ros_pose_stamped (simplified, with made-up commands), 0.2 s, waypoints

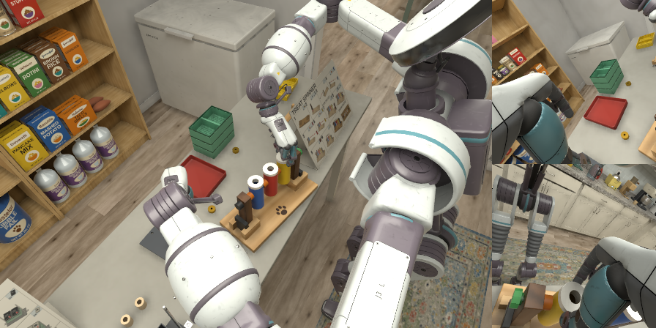R 414 58 1034, 0 0 -100, -85 53 0, 31, tips 21 22 153, 22 92 155, 9 54 80. L 538 429 1153, 15 -15 -98, -77 61 -21, 46, tips 21 -12 153, 21 -103 154, 9 -54 93. Base. Camera 73 762 1907, 38 -53 -76, -85 -53 -6
right_pose: {position: {x: 0.4139, y: 0.0584, z: 1.0340}, orientation: {x: -0.486, y: 0.874, z: -0.001, w: 0.001}}
right_gripper: {position: 0.0306}
right_thumb: {thumb_x: 0.0213, thumb_y: 0.0221, thumb_z: 0.1530}
right_index: {index_x: 0.0217, index_y: 0.0922, index_z: 0.1548}
right_middle: {middle_x: 0.0088, middle_y: 0.0541, middle_z: 0.0803}
left_pose: {position: {x: 0.5382, y: 0.4291, z: 1.1535}, orientation: {x: -0.432, y: 0.896, z: -0.101, w: 0.037}}
left_gripper: {position: 0.0458}
left_thumb: {thumb_x: 0.0214, thumb_y: -0.0124, thumb_z: 0.1530}
left_index: {index_x: 0.0215, index_y: -0.1029, index_z: 0.1543}
left_middle: {middle_x: 0.0087, middle_y: -0.0543, middle_z: 0.0928}
base: {forward: 0.0000, left: 0.0000, turn_left: 0.000}

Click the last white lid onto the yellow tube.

right_pose: {position: {x: 0.4139, y: 0.0584, z: 1.0405}, orientation: {x: -0.486, y: 0.874, z: -0.001, w: 0.001}}
right_gripper: {position: 0.0411}
right_thumb: {thumb_x: 0.0213, thumb_y: 0.0141, thumb_z: 0.1530}
right_index: {index_x: 0.0212, index_y: 0.1013, index_z: 0.1548}
right_middle: {middle_x: 0.0088, middle_y: 0.0542, middle_z: 0.0863}
left_gripper: {position: 0.0462}
left_thumb: {thumb_x: 0.0216, thumb_y: -0.0120, thumb_z: 0.1530}
left_index: {index_x: 0.0216, index_y: -0.1035, index_z: 0.1543}
left_middle: {middle_x: 0.0088, middle_y: -0.0545, middle_z: 0.0926}
base: {forward: 0.0000, left: -0.0001, turn_left: 0.000}
